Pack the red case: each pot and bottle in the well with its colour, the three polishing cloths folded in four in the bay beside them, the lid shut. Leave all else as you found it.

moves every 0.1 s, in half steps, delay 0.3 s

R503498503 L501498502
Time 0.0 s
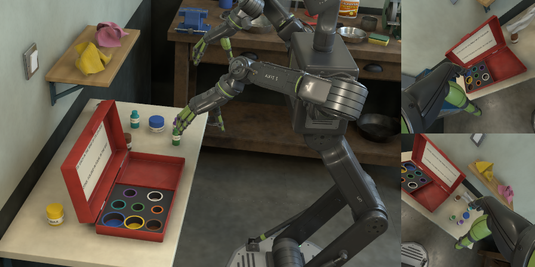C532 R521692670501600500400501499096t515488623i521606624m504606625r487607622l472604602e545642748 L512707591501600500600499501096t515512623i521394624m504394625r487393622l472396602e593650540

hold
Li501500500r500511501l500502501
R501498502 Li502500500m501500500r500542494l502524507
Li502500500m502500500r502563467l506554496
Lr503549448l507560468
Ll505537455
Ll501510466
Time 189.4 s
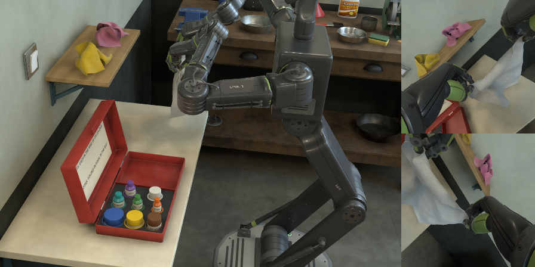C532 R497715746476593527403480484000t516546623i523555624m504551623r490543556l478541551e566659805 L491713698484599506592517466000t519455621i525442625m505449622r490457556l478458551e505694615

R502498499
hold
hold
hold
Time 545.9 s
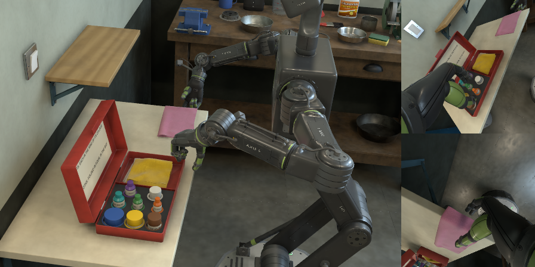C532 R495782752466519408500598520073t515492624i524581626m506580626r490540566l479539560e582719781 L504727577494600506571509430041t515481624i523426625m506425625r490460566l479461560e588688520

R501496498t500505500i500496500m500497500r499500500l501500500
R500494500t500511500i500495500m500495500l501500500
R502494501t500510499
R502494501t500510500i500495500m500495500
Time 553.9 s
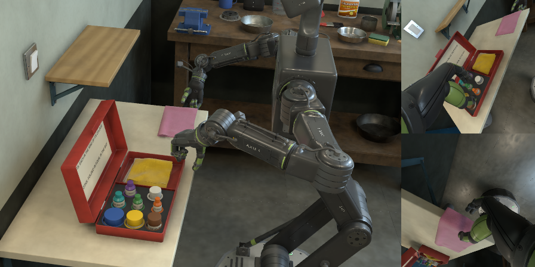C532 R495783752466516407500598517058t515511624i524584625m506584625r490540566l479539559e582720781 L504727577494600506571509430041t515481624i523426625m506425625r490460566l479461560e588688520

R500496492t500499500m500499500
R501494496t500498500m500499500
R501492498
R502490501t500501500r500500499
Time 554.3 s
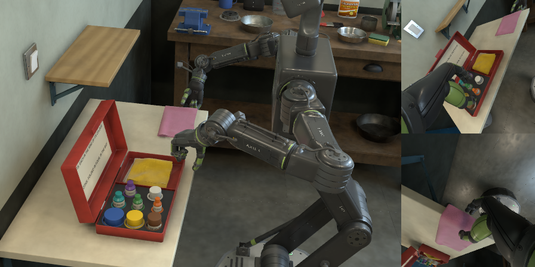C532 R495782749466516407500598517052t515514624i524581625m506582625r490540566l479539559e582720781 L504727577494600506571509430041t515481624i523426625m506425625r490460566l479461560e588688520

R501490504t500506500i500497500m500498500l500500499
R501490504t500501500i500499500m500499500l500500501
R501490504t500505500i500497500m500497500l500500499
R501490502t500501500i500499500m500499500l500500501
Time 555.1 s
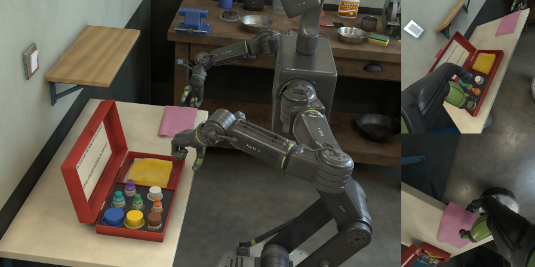C532 R495779750466516407500598517046t515517624i524579625m506579625r490540566l479539559e583718782 L504727577494600506571509430041t515481624i523426625m506425625r490460566l479461560e588688520

R499492502t500505500i500497500l500500499
R501492502t500499500i500499500l501500500
R501492502t500505500i500498500m500498500
R501492502t500499500i500499500m500499500
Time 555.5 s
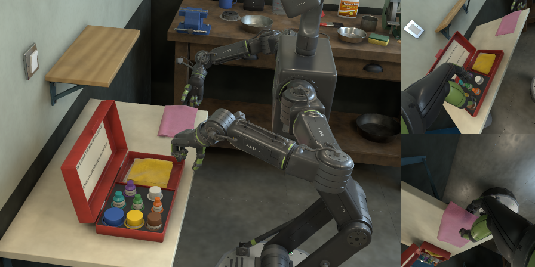C532 R495778751466516407500598517042t515519624i524576625m506576625r490540566l479539560e583718782 L504727577494600506571509430041t515481624i523426625m506425625r490460566l479461560e588688520

R501492502
R501494502
R499496502
hold
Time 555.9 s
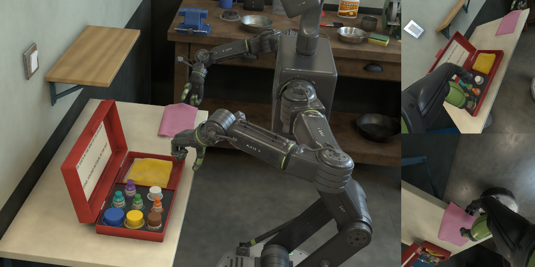C532 R495777751466516407500598517038t515521624i523574625m506575625r490540566l479539559e583717782 L504727577494600506571509430041t515481624i523426625m506425625r490460566l479461560e588688520

hold
hold
hold
R502498501
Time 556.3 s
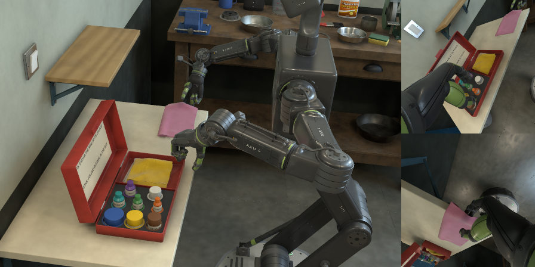C532 R495776752466516407500598517040t515519624i523574625m506575625r490540566l479539559e583717782 L504727577494600506571509430041t515481624i523426625m506425625r490460566l479461560e588688520

R502496501
R501496502
R501496504
R500496506
R502494507
R502494507
R502496507
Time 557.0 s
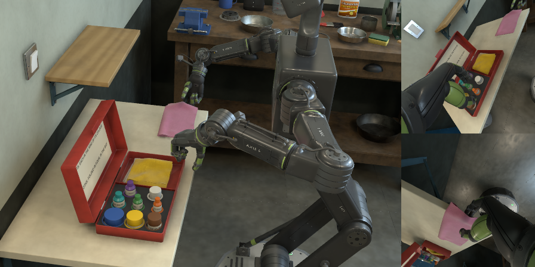C532 R495775752467516407500599517040t515519624i523574625m506575625r490540566l479539559e583716782 L504727577494600506571509430041t515481624i523426625m506425625r490460566l479461560e588688520

R500496506
R501496504
R501496502
R501498502
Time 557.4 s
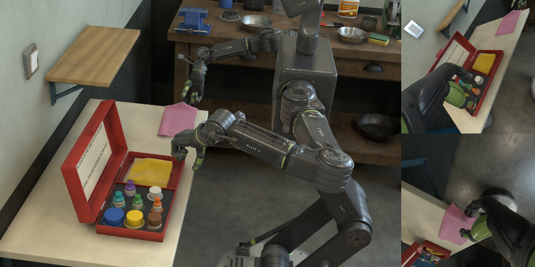C532 R495775754466516407500598517040t515519624i523574625m506575625r490540566l479539559e583716783 L504727577494600506571509430041t515481624i523426625m506425625r490460566l479461560e588688520

hold
hold
hold
hold
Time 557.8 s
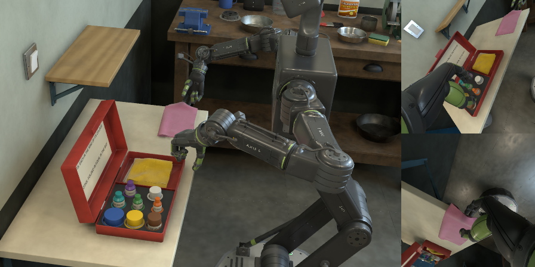C532 R495774755466516407500598517040t515519624i523574625m506575625r490540566l479539559e583716783 L504727577494600506571509430041t515481624i523426625m506425625r490460566l479461560e588688520

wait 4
R501498498502500501500t500499500i500501500m500501500
R501500498504500501500t500498500i500502500m500502500
R501502498506500500500
R499502496508500500500t500498500i500502500m500502500
R498504493510500501500
R500506494513500499500t500498500i500502500m500502500
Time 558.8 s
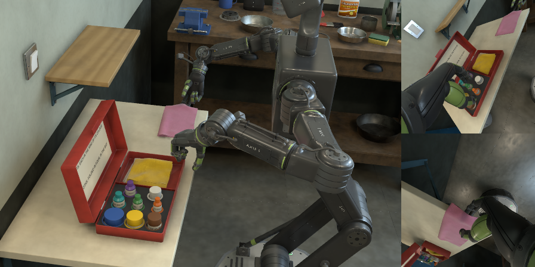C532 R495775754466517407500598519042t515518624i524575625m506576625r490540566l479539559e583716783 L504727577494600506571509430041t515481624i523426625m506425625r490460566l479461560e588688520

R500506494515500500500
R500506494515500500500t500498500i500502500m500502500
R498506493515500500500m500501500
R498506493515500500500
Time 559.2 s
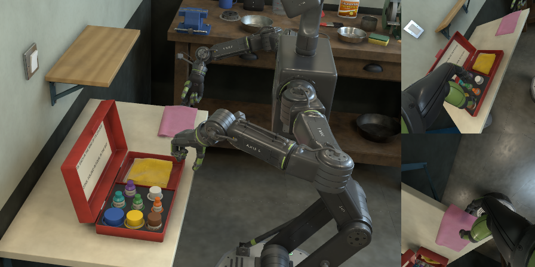C532 R495776753467526409500596527047t515516624i524578625m506578625r490540566l479539559e584715783 L504727577494600506571509430041t515481624i523426625m506425625r490460566l479461560e588688520

R500508494514500502500
R500508494512500501500
R499506496512500501500
R499504496513500499500
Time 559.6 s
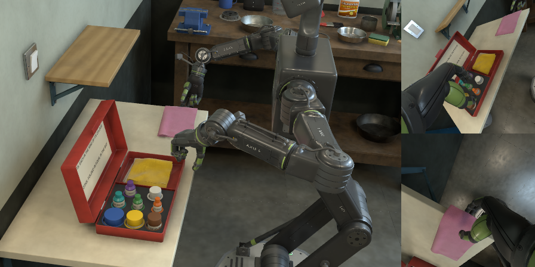C532 R494779752467535413500593537050t515515624i524579625m506579625r490540566l479539559e584713783 L504727577494600506571509430041t515481624i523426625m506425625r490460566l479461560e588688520

R501506498511500499500
R501508498510500501500
R501508498510500501500
R501506498510500501500
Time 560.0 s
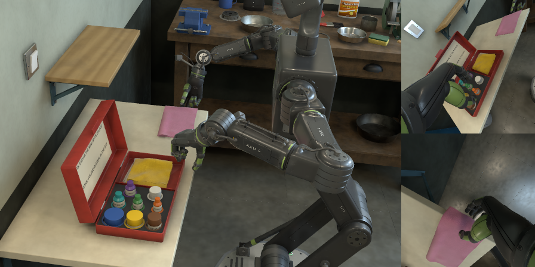C532 R494781751467543416500589546050t515515624i524579625m506579625r490540566l479539559e583713784 L504727577494600506571509430041t515481624i523426625m506425625r490460566l479461560e588688520

R501504498510500501500
R501504496508500500500
R501504498506500500500
R501502498504500499500
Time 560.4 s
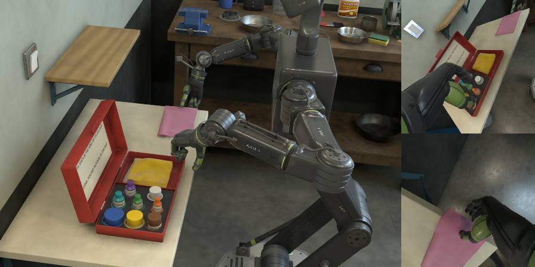C532 R494783751467549419499585552050t515515624i524579625m506579625r490540566l479539559e583713784 L504727577494600506571509430041t515481624i523426625m506425625r490460566l479461560e588688520

hold
R501502498
hold
hold
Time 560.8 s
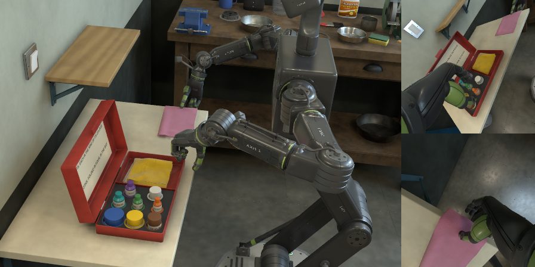C532 R494784751466552422499583556051t515513624i524579625m506579625r490540566l479539559e583713784 L504727577494600506571509430041t515481624i523426625m506425625r490460566l479461560e588688520

Rt501503500
hold
Rt501501500i500503500m500503500
L500498500
Rt500497500i500505500m500505500
R500498500498500499500t500497500
R500496500t500494500i500505500m500505500
R500494500
R502492501498500499500t500495500i500504500m500505500
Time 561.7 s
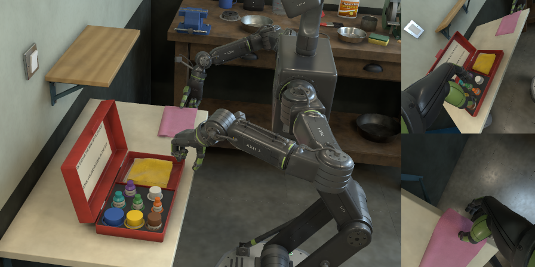C532 R494784751467552422499583556058t515511624i524584625m506584625r490540566l479539559e583713783 L504726577494600506571509430041t515481624i523426625m506425625r490460566l479461560e588688520

R501492502t500496500i500503500
R499494502498500501500t500495500i500505500m500505500
R500494500498500501500
Rt500495500i500505500m500505500
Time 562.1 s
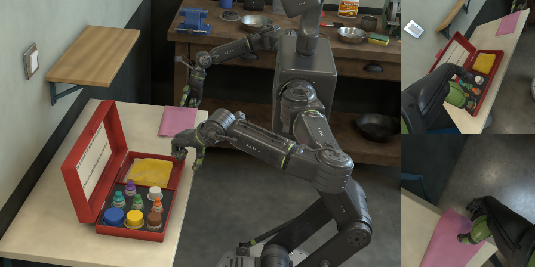C532 R494783751467551421500584554067t515506624i524588625m506588625r490540566l479539559e583713784 L504726577494600506571509430041t515481624i523426625m506425625r490460566l479461560e588688520

R501498498498500499500m500503500
R499502496t500495500i500505500m500504500
R500504494498500501500i500503500m500503500
R500504494496500501500t500496500i500504500m500505500
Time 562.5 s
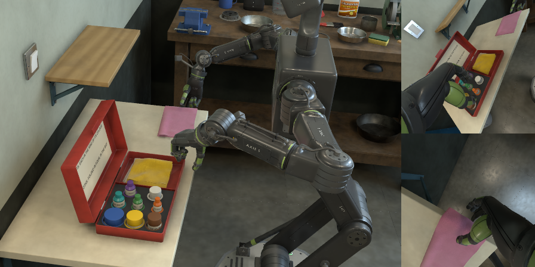C532 R494782751467550420499585553080t515499624i524594626m506594625r490540566l479539559e583712784 L504726577494600506571509430041t515481624i523426625m506425625r490460566l479461560e588688520

R500504494
R500504494498500499500t500498500i500502500m500503500
R500506494
R502506494498500499500t500499500i500501500m500501500
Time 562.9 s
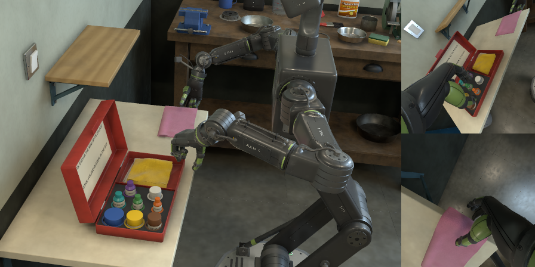C532 R494783750467548419499586551090t515494624i524600626m507599625r490540566l479539559e583713783 L504726577494600506571509430041t515481624i523426625m506425625r490460566l479461560e588688520

R501508496
R501512498t500499500i500501500m500501500
R501514498
R500514500
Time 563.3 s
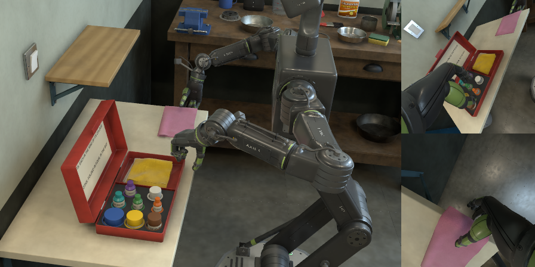C532 R494785749467547418500587550094t515492624i524601625m507601625r490540566l479539559e582715783 L504726577494600506571509430041t515481624i523426625m506425625r490460566l479461560e588688520

R500512500
R501510502498500499500
R503508505
R502506507498500501500
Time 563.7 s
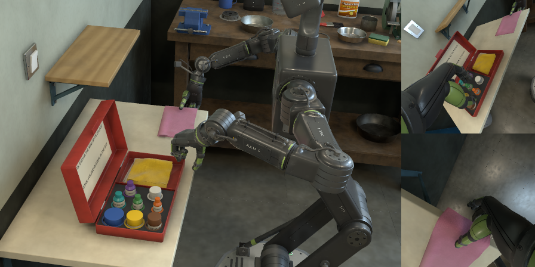C532 R494788748467547418500587550096t515492624i524602625m507602625r490540566l479539559e582716782 L504726577494600506571509430041t515481624i523426625m506425625r490460566l479461560e588688520

R502504509496500501500
R504502509
R503502511496500499500t499504501
R501502511496500499500
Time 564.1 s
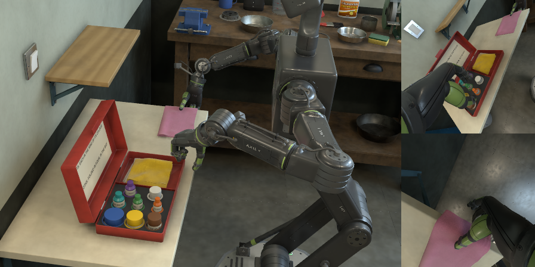C532 R494789749467545417499588548096t515489623i524602625m507602625r490540566l479539559e582717782 L504726577494600506571509430041t515481624i523426625m506425625r490460566l479461560e588688520

R502500509496500501500t499505502
R502500509496500501500t500506502
hold
R501500502t500506502
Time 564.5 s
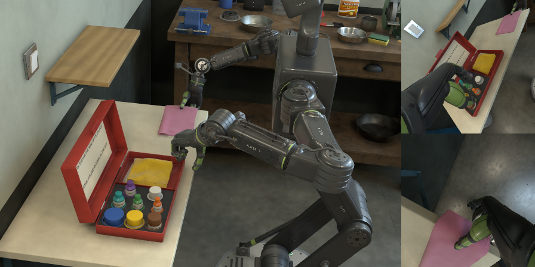C532 R494790751467543416500589545096t515488623i524602625m507602625r490540566l479539559e582718782 L504726577494600506571509430041t515481624i523426625m506425625r490460566l479461560e588688520

hold
Rt499507502
hold
Rt499507502
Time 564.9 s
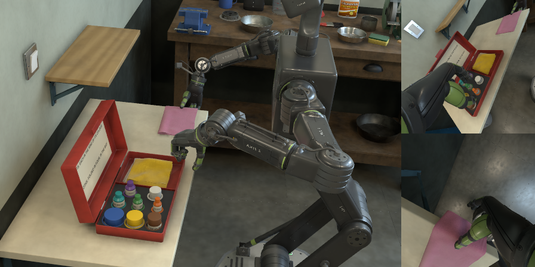C532 R494790752467541415499590544096t515489624i524602625m507602625r490540566l479539559e582718782 L504726577494600506571509430041t515481624i523426625m506425625r490460566l479461560e588688520

Rt499507502
hold
Rt499508502
hold
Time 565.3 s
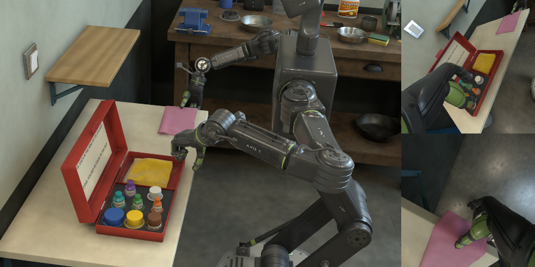C532 R494789752467541415499590544096t515490624i524602625m507602625r490540566l479539559e582718782 L504726577494600506571509430041t515481624i523426625m506425625r490460566l479461560e588688520

hold
hold
Rt499508502
hold
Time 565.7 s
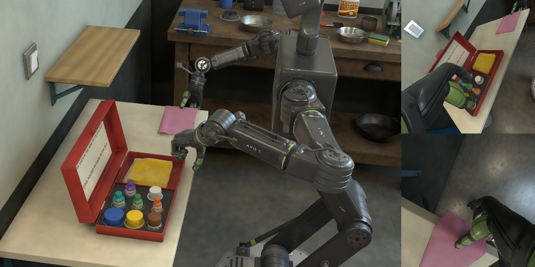C532 R494789752467541415499590544096t515490624i524602625m507602625r490540566l479539559e582718782 L504726577494600506571509430041t515481624i523426625m506425625r490460566l479461560e588688520

Rt499509502
hold
hold
hold
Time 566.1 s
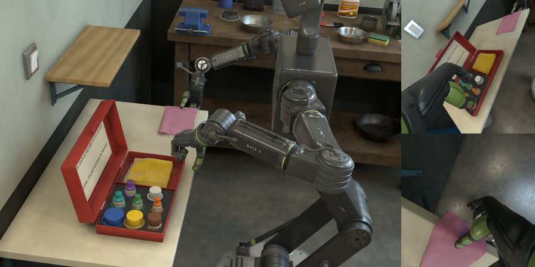C532 R494789752467541415499590544096t515490624i524602625m507602625r490540566l479539559e582718782 L504726577494600506571509430041t515481624i523426625m506425625r490460566l479461560e588688520

R502500501498500499500
R502496501496500499500
R502492499496500499500t499509502
R502488499494500500500
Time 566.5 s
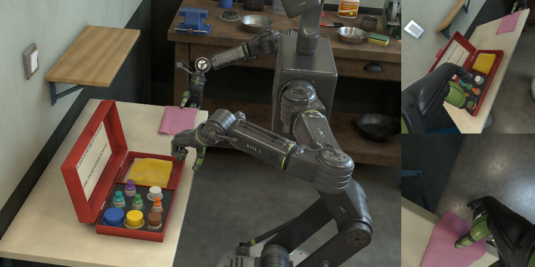C532 R494789752467541415499590544096t515491624i524602625m507602625r490540566l479539559e582718782 L504726577494600506571509430041t515481624i523426625m506425625r490460566l479461560e588688520

R503486497492500500500t500503501
R502488499490500499500t500498500i500499500m500499500
R502488501485500500500t500495499m499500500
R499492502481500501500t501500500i500498500m500498500
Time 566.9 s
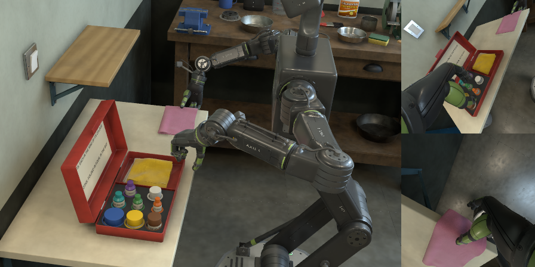C532 R495787752467537413499592539089t514498626i524602625m507602625r490540566l479539559e582718782 L504726577494600506571509430041t515481624i523426625m506425625r490460566l479461560e588688520

R499496504477500500500t501498499
R499498504475500500500t500502500i500498500m500498500
R498498506475500500500t500499499m500498500
R499500504475500500500t500503500i500498500m500497500
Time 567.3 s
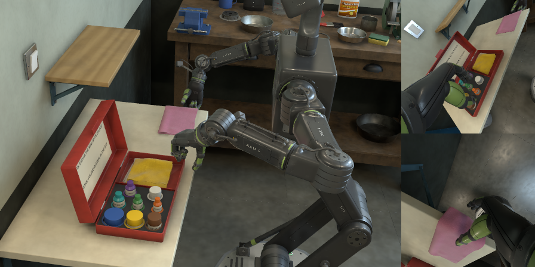C532 R495785752467529410500595531091t515495625i524600626m506601625r490540566l479539559e582719781 L504726577494600506571509430041t515481624i523426625m506425625r490460566l479461560e588688520

R499500504475500501500t500499500i500501500m500500499
R500500500475500501500t500505501i500498500m500497500
R501500498477500500500t500499500i500499500m500499500
R500500494477500500500t500504500i500498500m500497500
